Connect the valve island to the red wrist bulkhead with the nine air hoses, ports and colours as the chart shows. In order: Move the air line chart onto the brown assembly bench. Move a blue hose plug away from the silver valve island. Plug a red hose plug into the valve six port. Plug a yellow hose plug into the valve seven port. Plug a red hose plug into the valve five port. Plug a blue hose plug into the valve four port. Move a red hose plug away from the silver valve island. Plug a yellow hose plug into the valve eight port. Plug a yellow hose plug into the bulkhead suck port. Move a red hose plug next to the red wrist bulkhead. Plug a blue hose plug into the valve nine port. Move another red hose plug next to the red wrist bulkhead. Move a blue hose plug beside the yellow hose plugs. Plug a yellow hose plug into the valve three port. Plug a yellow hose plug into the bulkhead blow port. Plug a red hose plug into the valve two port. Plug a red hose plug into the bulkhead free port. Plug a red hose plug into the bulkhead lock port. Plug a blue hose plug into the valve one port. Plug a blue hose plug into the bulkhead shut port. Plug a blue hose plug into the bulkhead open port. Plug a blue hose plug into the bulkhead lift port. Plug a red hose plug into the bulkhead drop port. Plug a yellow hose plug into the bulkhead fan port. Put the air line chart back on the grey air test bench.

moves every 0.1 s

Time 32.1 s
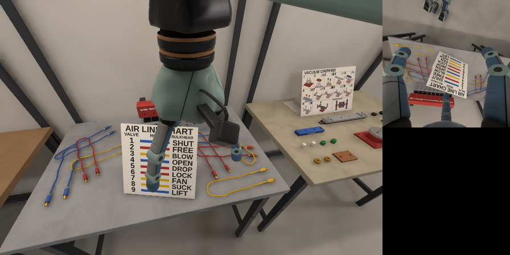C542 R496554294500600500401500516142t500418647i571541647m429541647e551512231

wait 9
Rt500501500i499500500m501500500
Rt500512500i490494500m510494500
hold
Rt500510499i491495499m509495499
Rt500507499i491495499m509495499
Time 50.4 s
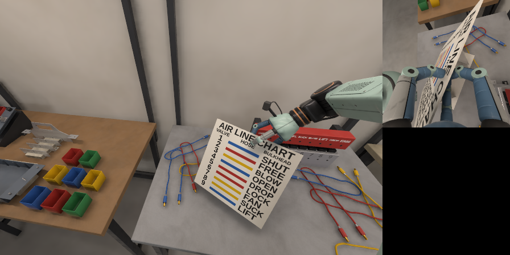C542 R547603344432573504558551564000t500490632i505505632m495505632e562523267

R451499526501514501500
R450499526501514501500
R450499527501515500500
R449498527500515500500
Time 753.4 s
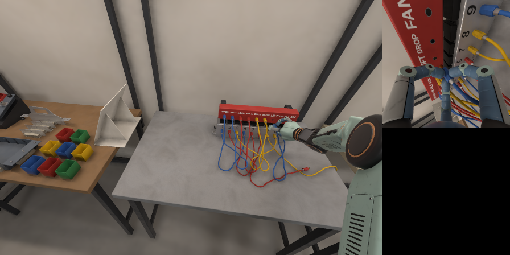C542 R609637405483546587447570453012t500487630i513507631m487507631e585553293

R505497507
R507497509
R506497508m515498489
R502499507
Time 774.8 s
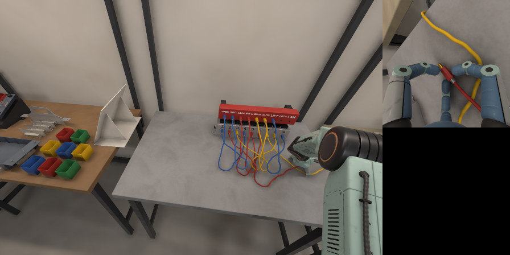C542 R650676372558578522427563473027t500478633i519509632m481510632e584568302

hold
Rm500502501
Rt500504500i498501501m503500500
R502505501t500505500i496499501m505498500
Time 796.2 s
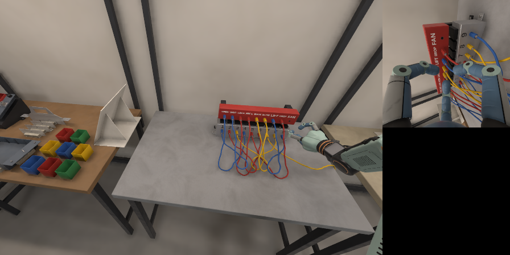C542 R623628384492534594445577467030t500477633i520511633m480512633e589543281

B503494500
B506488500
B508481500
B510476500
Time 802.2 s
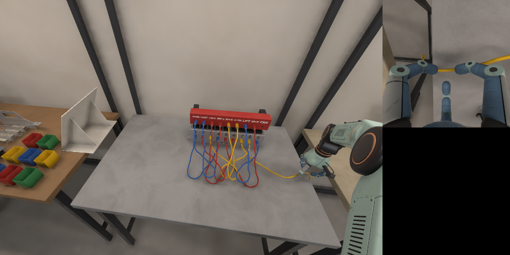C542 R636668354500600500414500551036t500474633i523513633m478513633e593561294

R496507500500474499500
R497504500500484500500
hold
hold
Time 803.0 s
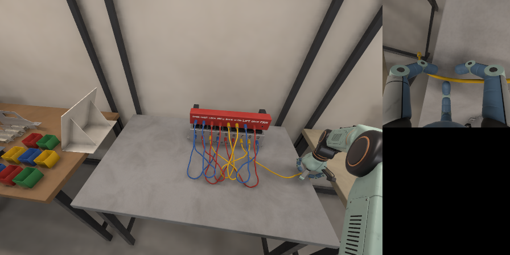C542 R637675354500600500407500538036t500474633i523513633m478513633e594565295

R500510500
R499506500
hold
hold
hold
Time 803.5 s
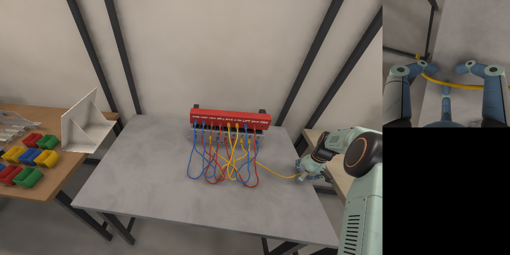C542 R637678354500600500407500538036t500474633i523513633m478513633e594567296

Rt500513500i490494500m510494500
hold
Rt500508500i492495500m507496500
Rt500503497i493496495m507496495
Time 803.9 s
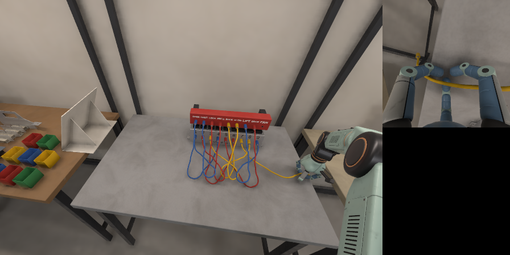C542 R637678354500600500407500537015t500485633i514508633m486508633e594567296

Rt500501500i497498500m503498500
Rt500502498i493496496m507496496
Rt500508494i487493491m513493491
Rt500501499i498499499m502499499
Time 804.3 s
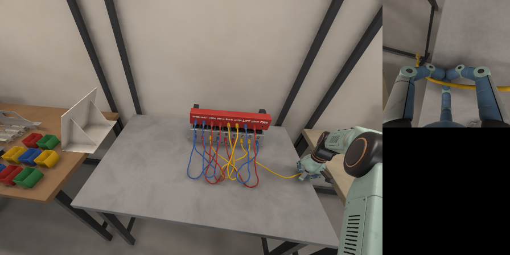C542 R637678354500600500407500537000t500490628i506502628m494503628e594567296

Rt500498503i504503504m496503504
R500499500
hold
R500499500
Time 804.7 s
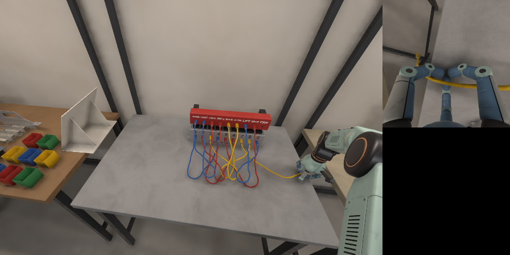C542 R637677354500600500407500537010t500487633i511506632m489507633e594567296

R500499500m499500500
R500498500
R500494500
R501486500
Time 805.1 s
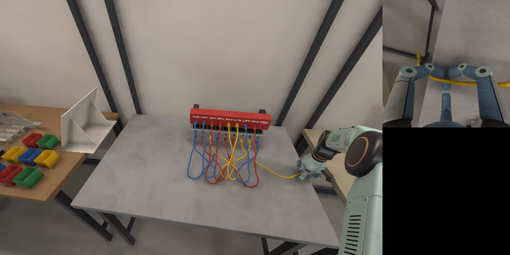C542 R637675354500600500407500538010t500487633i511506633m489507632e594566295

R501477500
R501470499
R501466499
R500466499499499501500
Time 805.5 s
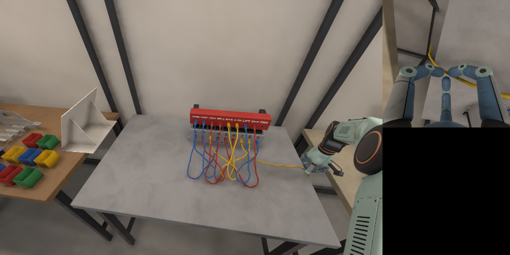C542 R637662354500600500407500537011t500487633i511507633m488507633e592559292

R499466499499498501500
R499467498500498500500
R499467498500497500500
R499467498499496500500
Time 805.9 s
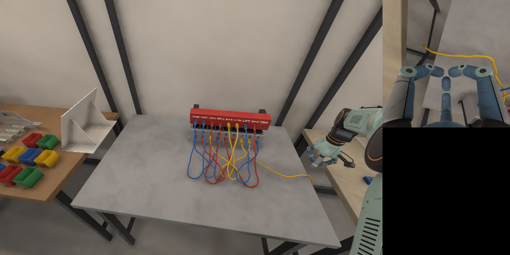C542 R637649353500600500406500534011t500487633i511507633m488507633e590552289

R497466498499496500500
R495467498500495500500
R494470498500494500500
R494475499500494500500
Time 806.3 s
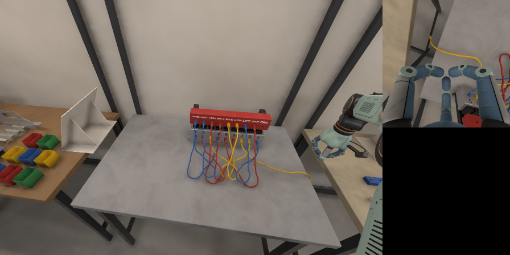C542 R635633352500600500403500526011t500487633i511507633m488507633e587546285

R495483499500496501500
R498493500499498501500
R500499500
R500501500500500500500
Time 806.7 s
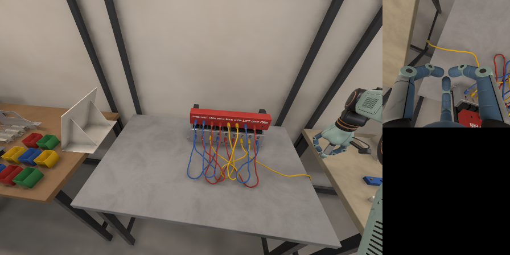C542 R634630352500600500403500523011t500487633i511507633m488507633e586544284

hold
hold
hold
hold
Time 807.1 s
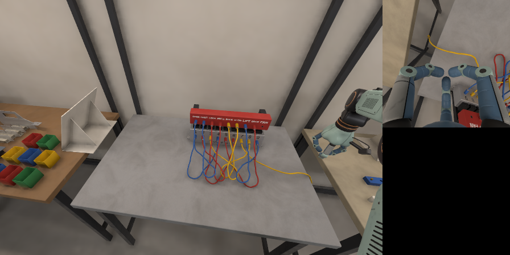C542 R634630352500600500403500523011t500487633i511507633m488507633e586544284

hold
hold
hold
hold
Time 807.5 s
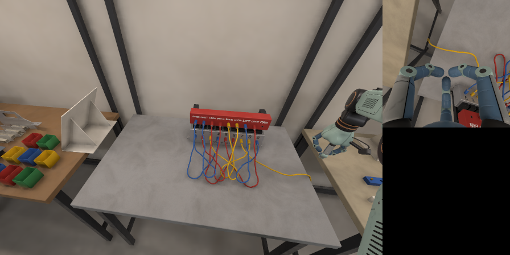C542 R634630352500600500403500523011t500487633i511507633m488507633e586544284

hold
hold
hold
hold
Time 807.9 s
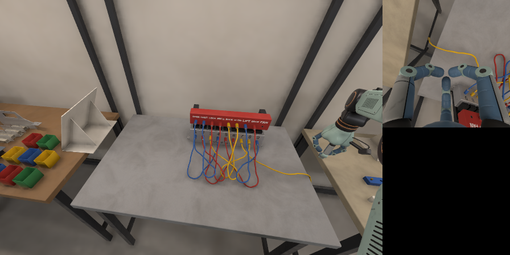C542 R634630352500600500403500523011t500487633i511507633m488507633e586544284

hold
R501518500500502500500t500492500i507504500m493504500
R502536500500504500500t500489500i510506500m490506500
R503543501500505500500
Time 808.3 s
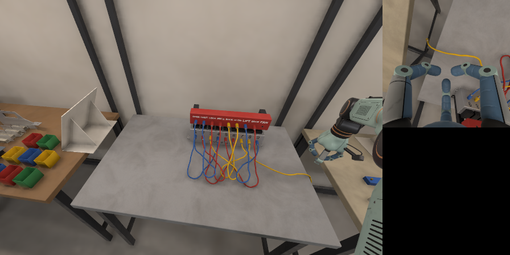C542 R634640352500600500404500527026t500478633i518510633m482510632e587547286

R502542501500505500500i505503500m495503500
R502542500500505500500
R502542500501505499500
R502542500501505499500
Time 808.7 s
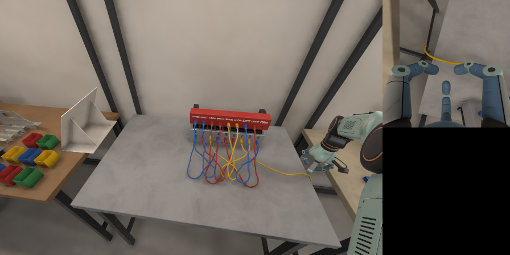C542 R635659352500600500406500534033t500475633i521512633m479512632e590554290

R502541500500505500500
R502536500
R501529500
R500521499
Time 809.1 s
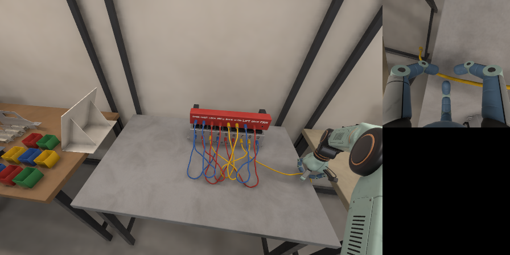C542 R636674352500600499407500537033t500475633i521512633m479512632e593563294

R499515500
R500509500
R500507500
hold
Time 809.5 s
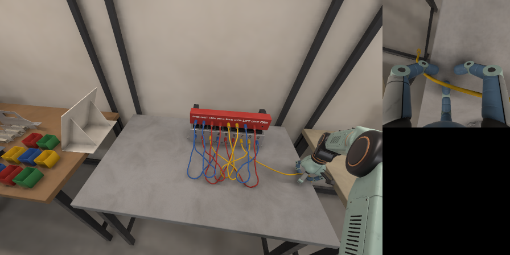C542 R636678352500600500407500537033t500475633i521512633m479512632e594565295

hold
hold
hold
hold
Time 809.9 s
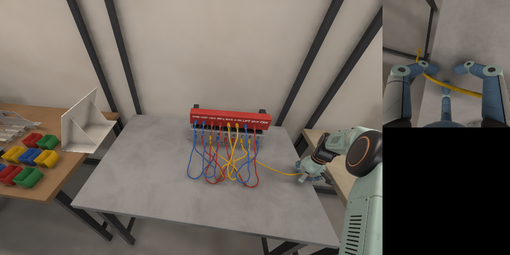C542 R636678352500600500407500537033t500475633i521512633m479512632e594565295

hold
hold
hold
hold
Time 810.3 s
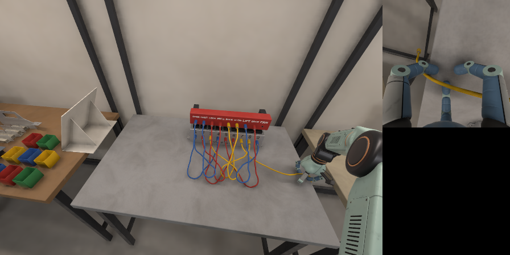C542 R636678352500600500407500537033t500475633i521512633m479512632e594565295

hold
Rt500502500i499499500m501500500
Rt500506500i496497500m504498500
hold
Rt500504500i495498500m504497500
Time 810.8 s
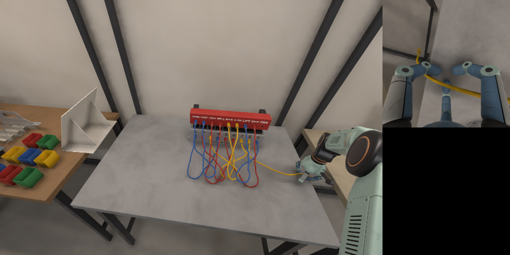C542 R636678352500600500407500537024t500481633i518510633m482511632e594565295

Rt500503500i495498500m504497500
Rt500503500i495498500m504497500
Rt500504500i495497500m504498500
Rt500504500i495497500m504498500
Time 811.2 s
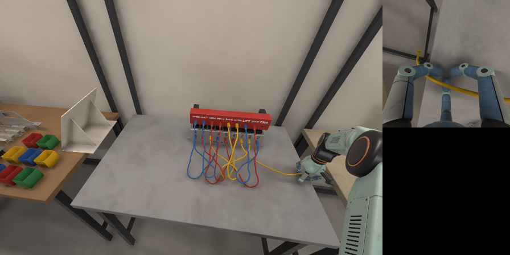C542 R636678352500600500407500537014t500485633i512507633m486508633e594565295

Rt500504500i495497500m504498500
Rt500504500i495497500m504498500
Rt500505500i495497500m504498500
Rt500505500i495497500m504498500
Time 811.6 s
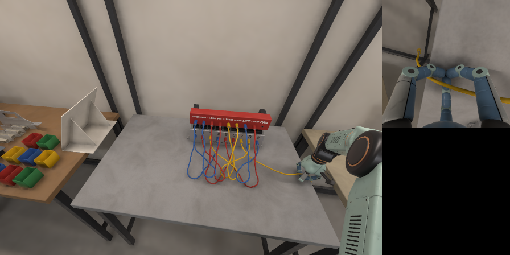C542 R636678352500600500407500537005t500489633i507505633m490506633e594565295

Rt500505500m504497500
Rt500505500m505497500
Rt500501499i498498498m501499499
Rt500504497i495496496m504498497
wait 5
Rt500503498i495497497
hold
Ri496498497
hold
R500498500
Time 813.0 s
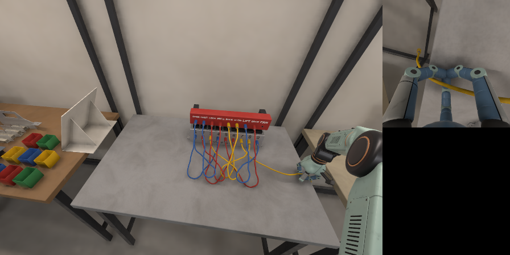C542 R636678352500600500407500537000t500493633i505504634m493504633e594565295

R500494500t500502498
R500488500
R500484500
R500481500t500506495i490494492m509495493
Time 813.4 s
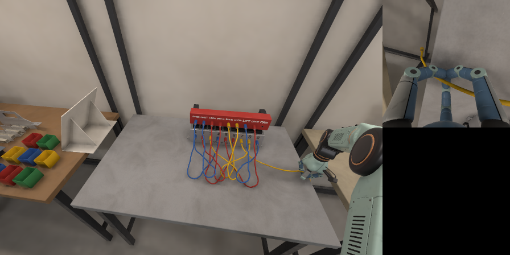C542 R636672352500600500407500537000t500492633i505504634m493504633e593563294

R500478500t500514489i482489482m517490484
R500484500t500520483i475485472m524486474
R500492500
R500499500
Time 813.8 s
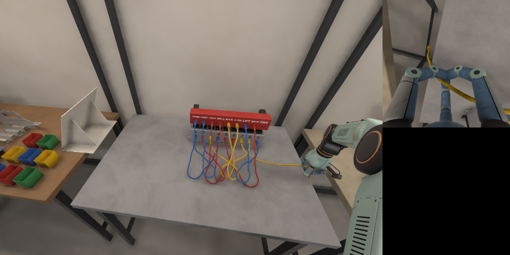C542 R636666352500600500407500537000t500494632i504503632m494502632e592559292

hold
hold
hold
hold
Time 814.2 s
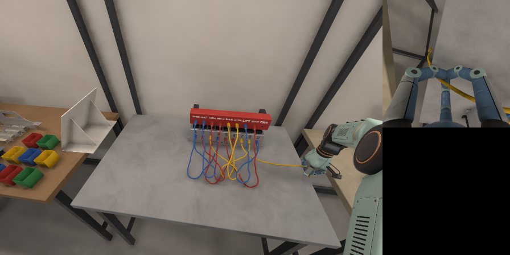C542 R636667352500600500407500537000t500494632i504503632m494502632e592559292

hold
hold
hold
hold
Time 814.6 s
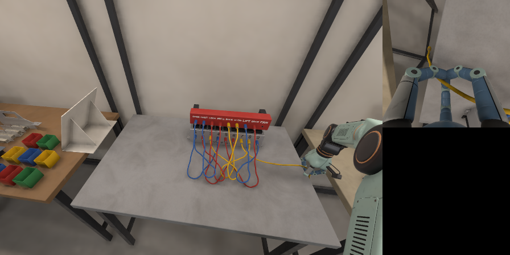C542 R636667352500600500407500537000t500494632i504503632m494502632e592559292

hold
hold
hold
hold
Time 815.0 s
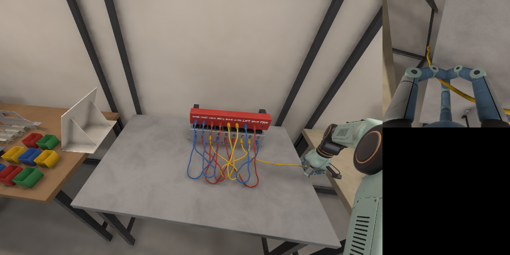C542 R636667352500600500407500537000t500494632i504503632m494502632e592559292

hold
R503492500
R506483499
R507476499
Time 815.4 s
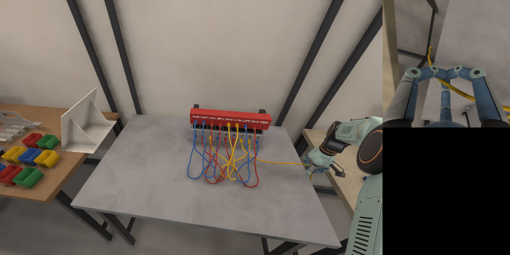C542 R637662352500600500407500537000t500494632i504503632m494502632e592558291

R507471499
R505469499
R502470499
R500470499
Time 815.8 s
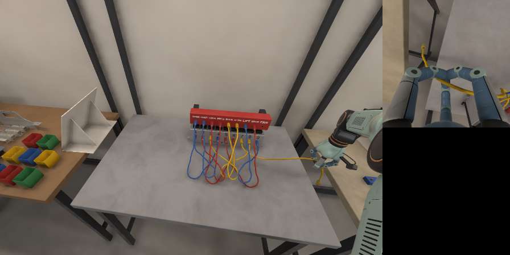C542 R639650352500600500407500537000t500494632i504503632m494502632e591553288

R499469499500499500500
R499470499
R498469499500498500500
R496471499500497500500
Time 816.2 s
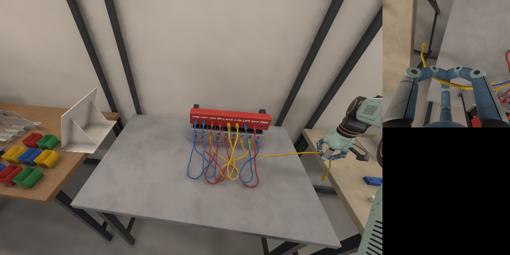C542 R638637351500600500407500536000t500494632i504503632m494502632e589547285

R494471499500496500500m524488476
R494474499500496500500
R495479499500496500500
R497489499
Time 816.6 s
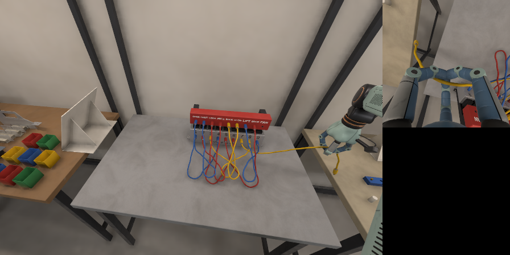C542 R636625351501600501404501530000t500494632i504503632m494502632e586542282

hold
hold
hold
hold
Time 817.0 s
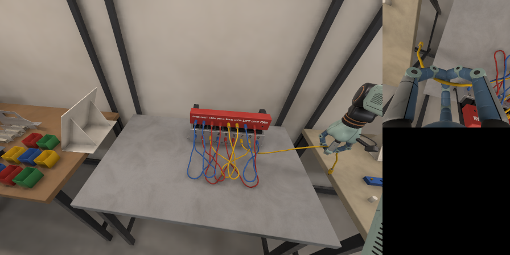C542 R635625351501600500404500530000t500494632i504503632m494502632e586542282

hold
hold
hold
hold
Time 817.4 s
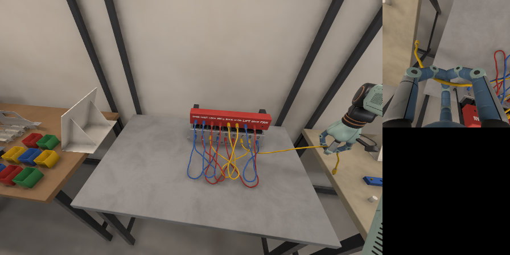C542 R635625351501600500404500530000t500494632i504503632m494502632e586542282

hold
hold
hold
hold
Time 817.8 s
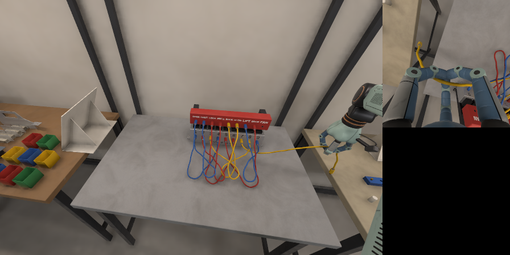C542 R635625351501600500404500530000t500494632i504503632m494502632e586542282

hold
hold
hold
hold
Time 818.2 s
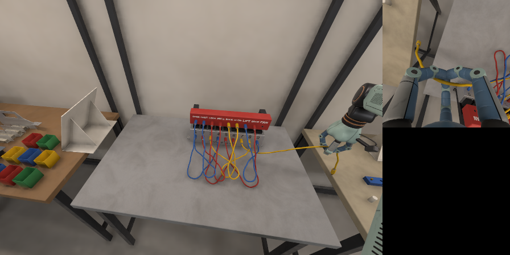C542 R635625351501600500404500530000t500494632i504503632m494502632e586542282

hold
hold
hold
hold
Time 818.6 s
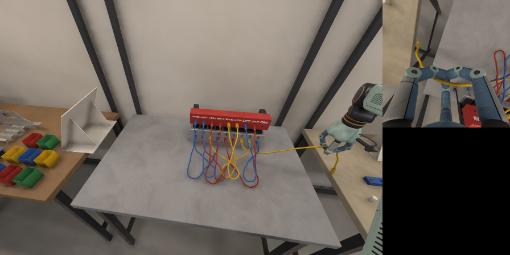C542 R635625351501600500404500530000t500494632i504503632m494502632e586542282

hold
hold
hold
hold
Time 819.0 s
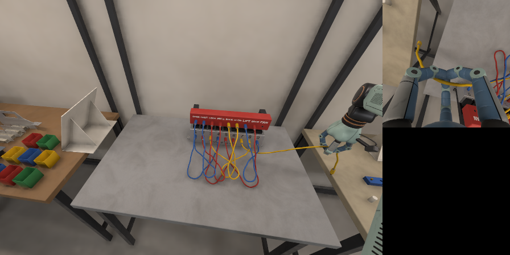C542 R635625351501600500404500530000t500494632i504503632m494502632e586542282

hold
hold
hold
hold
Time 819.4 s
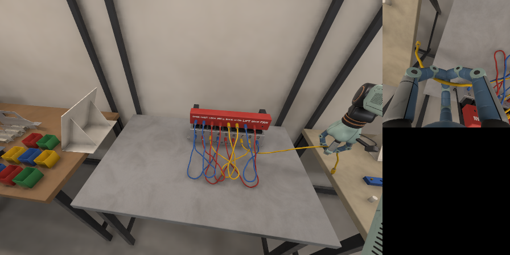C542 R635625351501600500404500530000t500494632i504503632m494502632e586542282

hold
hold
hold
hold
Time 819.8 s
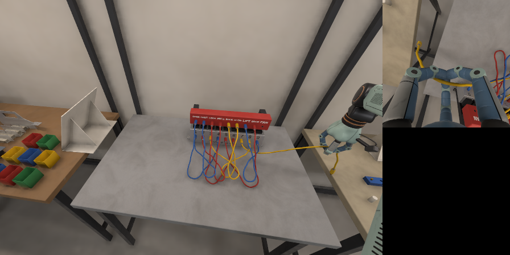C542 R635625351501600500404500530000t500494632i504503632m494502632e586542282

hold
hold
hold
hold
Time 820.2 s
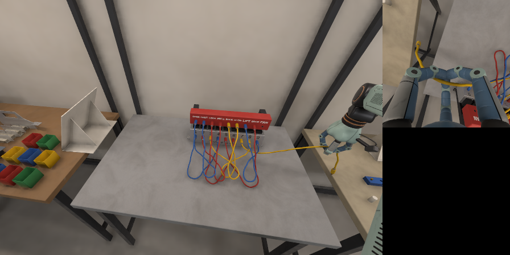C542 R635625351501600500404500530000t500494632i504503632m494502632e586542282

hold
hold
hold
R491499501500498500500
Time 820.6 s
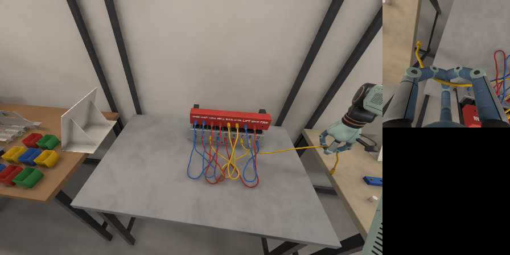C542 R635625351501600500404500529000t500494632i504503632m494502632e586542282

R481499503500496500500
R473499503500494500500
R469500503500492501500
R467500503500491501500
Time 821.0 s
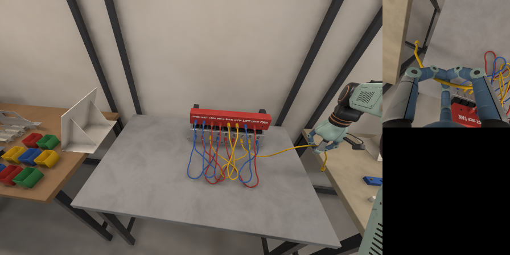C542 R623625352500600500402500519000t500494632i504503632m494502632e580538281

R467500503500491500500
R467501502500489500500
R467503501500488500500
R468505500500487500500
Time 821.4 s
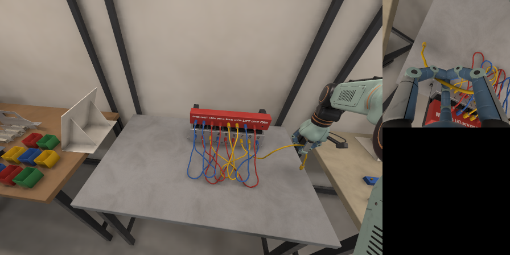C542 R610625353501600500400501505000t500494632i504503632m494502632e573534280

R469507499500486501500
R472508498499487501500
R479507498500490500500
R488504499500495500500
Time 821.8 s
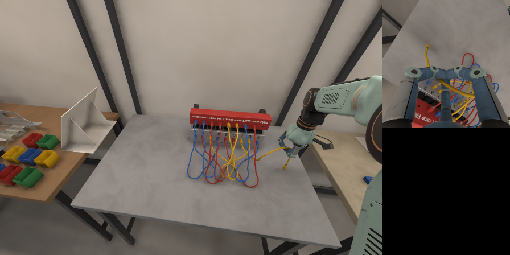C542 R598629352500600500401500486000t500494632i504503632m494502632e568532279

hold
hold
hold
hold
